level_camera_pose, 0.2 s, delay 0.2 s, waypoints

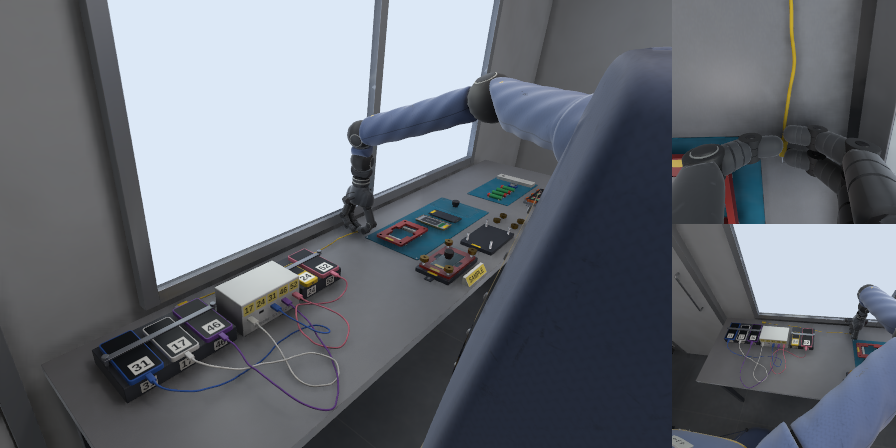R 104 692 1368, 0 100 2, -68 -1 73, 0, tips 0 -13 159, 15 9 160, -15 11 161. Base. Camera 707, 2 44 90, 100 -4 0
R526673592500600502432499573000t500500500i500500500m500500500 B500500500

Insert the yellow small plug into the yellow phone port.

R526668592500600501432499573000t500503498i500499499m500496498
